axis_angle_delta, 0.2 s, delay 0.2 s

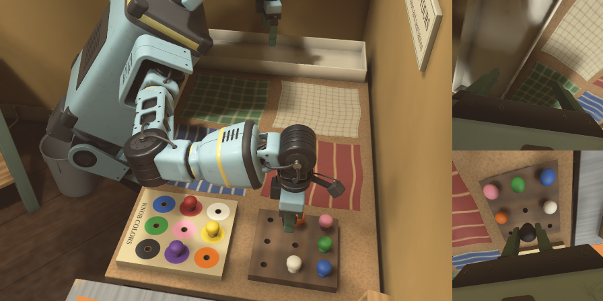R 341 -687 912, 1 1 -100, -29 -96 -1, 31. L 432 29 961, 0 0 -100, 0 -100 0, 110. Base. Camera 127 -1336 1730, 9 73 -67, 99 -13 -1

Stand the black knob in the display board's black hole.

right position: -7.6 1.7 0.5; rotation: 0.05 -0.05 1.00 3.8; gripper: 2.6
left position: 0.0 0.0 0.0
base: 0.0 0.0 0.0
